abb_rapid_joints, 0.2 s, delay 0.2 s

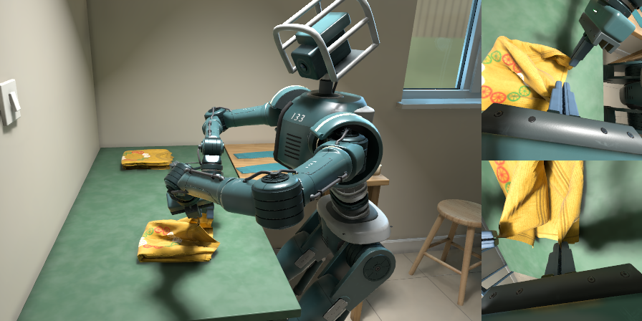R joints 74 39 -90 124 71 -61 84, 350 -19 59, 7 45 -89, 5 -89 -44, 3. L joints 88 49 -99 108 122 -56 -43, 393 74 114, -20 -64 -74, -97 4 23, 2. Torso joints 316. Base. Camera 436 1079 616, -15 -93 -33, -99 15 3
T_ROB_R: MoveAbsJ [73.7,39.2,-90.4,124.3,71.3,-61.5,84.2], vmax, fine, tool0;
T_ROB_R: g_MoveTo 2.5;
T_ROB_L: MoveAbsJ [87.7,49.3,-98.8,108.2,122.3,-55.6,-42.7], vmax, fine, tool0;
T_ROB_L: g_MoveTo 1.9;
Set_torso [316.1];
Set_base [0.0,0.0,0.0];

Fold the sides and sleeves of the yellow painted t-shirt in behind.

T_ROB_R: MoveAbsJ [71.8,36.0,-91.4,122.6,66.8,-60.4,86.4], vmax, fine, tool0;
T_ROB_R: g_MoveTo 3.2;
T_ROB_L: MoveAbsJ [87.7,49.3,-98.8,108.1,122.3,-55.6,-42.7], vmax, fine, tool0;
T_ROB_L: g_MoveTo 2.9;
Set_base [-0.2,0.1,0.0];
